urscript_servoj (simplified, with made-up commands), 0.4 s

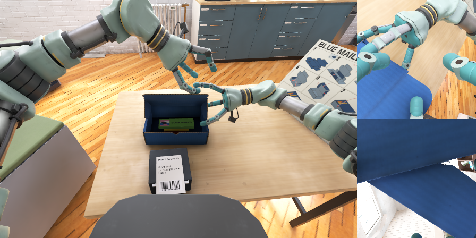R joints 73 40 -82 70 -42 71 24, 580 -83 892, -2 98 -22, -71 14 69, 142, tips 0 -80 146, 69 40 147, -69 40 146. L joints 97 23 -76 87 -90 74 -49, 544 -68 1031, 6 -72 -69, -6 -69 72, 70, tips 0 43 147, 38 -22 146, -37 -21 147. Torso joints 242. Base. Head 0 44. Camera 109 0 1281, 71 0 -70, 0 -100 0
right: servoj([1.2764, 0.6935, -1.4240, 1.2302, -0.7260, 1.2356, 0.4269])
right: rq_move(0)
right: set_thumb([0.000, -0.080, 0.146])
right: set_index([0.069, 0.040, 0.147])
right: set_middle([-0.069, 0.040, 0.146])
left: servoj([1.6856, 0.3986, -1.3277, 1.5119, -1.5638, 1.2942, -0.8569])
left: rq_move(129)
left: set_thumb([0.000, 0.043, 0.147])
left: set_index([0.038, -0.022, 0.146])
left: set_middle([-0.037, -0.021, 0.147])
set_torso([0.242])
set_base([0.000, 0.000, 0.0000])
set_head([0.0013, 0.7725])

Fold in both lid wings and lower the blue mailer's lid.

right: servoj([1.2748, 0.6927, -1.4229, 1.2466, -0.7235, 1.2155, 0.4406])
right: set_index([0.069, 0.039, 0.147])
right: set_middle([-0.068, 0.039, 0.147])
left: servoj([1.6544, 0.4680, -1.3361, 1.6965, -1.6385, 1.2109, -0.7282])
left: set_index([0.038, -0.021, 0.146])
left: set_middle([-0.038, -0.022, 0.147])
set_base([0.000, 0.000, 0.0002])
set_head([-0.0014, 0.7722])
